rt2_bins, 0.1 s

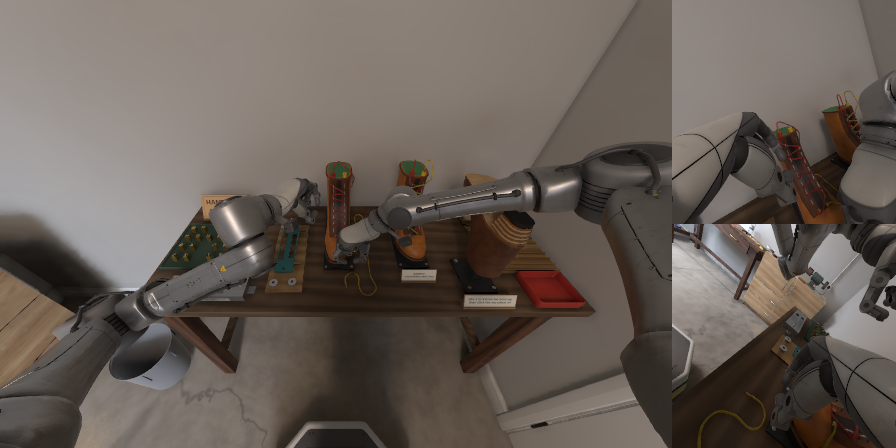R 554 -41 90, 3 6 -100, -9 99 5, 6, tips 17 35 122, 19 67 124, 6 47 80, -11 44 71. L 606 52 249, 40 -45 -80, -85 16 -51, 6, tips 17 -35 122, 18 -67 124, 7 -47 80, -11 -43 71. Base. Head 0 42. Camera 139 1 616, 74 0 -67, 0 -100 0

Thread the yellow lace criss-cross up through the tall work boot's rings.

0 126 130 122 125 133 138 241 128 128 128 128 128 128 128 128 128 128 128 128 126 128 122 119 137 132 242 128 128 128 128 128 128 128 128 128 128 128 128 128 128 128 128 128
